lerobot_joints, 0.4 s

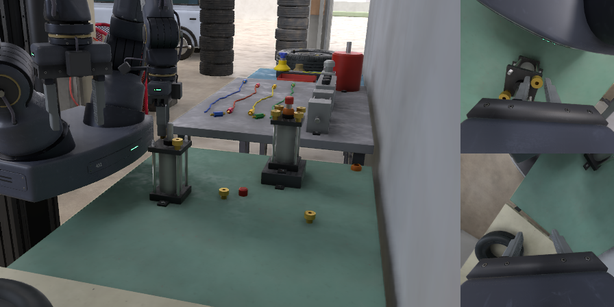R joints -38 -7 -39 120 -27 69 45, 311 -290 275, -1 0 -100, 57 82 0, 60. L joints -56 24 -21 135 -13 36 67, 259 66 162, 0 0 -100, -34 94 0, 30. Torso joints 538. Base. Camera 814 -864 473, -36 88 -33, 92 38 3
{"right_j1.pos": -38.3, "right_j2.pos": -7.5, "right_j3.pos": -38.7, "right_j4.pos": 119.8, "right_j5.pos": -26.6, "right_j6.pos": 68.5, "right_j7.pos": 45.3, "right_grip.pos": 54, "left_j1.pos": -56.2, "left_j2.pos": 23.7, "left_j3.pos": -21.1, "left_j4.pos": 134.6, "left_j5.pos": -13.3, "left_j6.pos": 35.9, "left_j7.pos": 67.2, "left_grip.pos": 27, "t1.pos": 537.7, "forward.pos": 0.0, "left.pos": 0.0, "turn_left.pos": 0.0}

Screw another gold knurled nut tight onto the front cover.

{"right_j1.pos": -38.3, "right_j2.pos": -7.5, "right_j3.pos": -38.7, "right_j4.pos": 119.8, "right_j5.pos": -26.6, "right_j6.pos": 68.5, "right_j7.pos": 45.3, "right_grip.pos": 54, "left_j1.pos": -63.7, "left_j2.pos": 24.9, "left_j3.pos": -29.4, "left_j4.pos": 134.9, "left_j5.pos": -7.8, "left_j6.pos": 34.9, "left_j7.pos": 94.7, "left_grip.pos": 0, "t1.pos": 537.7, "forward.pos": -0.2, "left.pos": -0.1, "turn_left.pos": 0.0}
